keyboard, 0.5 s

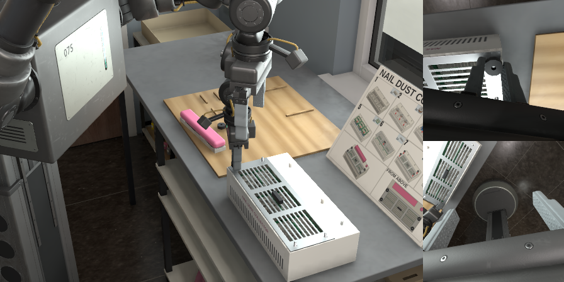R 63 554 942, 0 100 0, -31 0 -95, 110. L 51 874 1260, 0 100 0, -6 0 100, 24. Base. Camera 988, -1 54 84, 100 1 0

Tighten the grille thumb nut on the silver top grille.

L> z15
